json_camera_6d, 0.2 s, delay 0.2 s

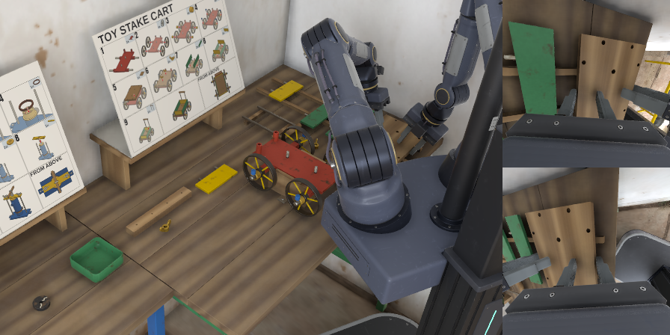R 442 -65 1896, -33 56 76, 70 68 -20, 37. L 354 -115 1947, 23 87 43, 74 13 -65, 37. Base. Camera 1967, 6 -77 -64
{"right": {"position": [0.442, -0.065, 1.896], "rotation": [0.630, -0.464, 0.622, 0.702, 0.684, -0.200], "gripper": 0.037}, "left": {"position": [0.354, -0.115, 1.947], "rotation": [0.628, -0.471, 0.619, 0.745, 0.132, -0.654], "gripper": 0.037}, "base": [0.000, 0.000, 0.000]}

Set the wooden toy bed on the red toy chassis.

{"right": {"position": [0.440, -0.083, 1.886], "rotation": [0.628, -0.467, 0.622, 0.698, 0.692, -0.185], "gripper": 0.036}, "left": {"position": [0.359, -0.128, 1.932], "rotation": [0.630, -0.469, 0.619, 0.740, 0.120, -0.662], "gripper": 0.036}, "base": [0.000, 0.000, 0.000]}
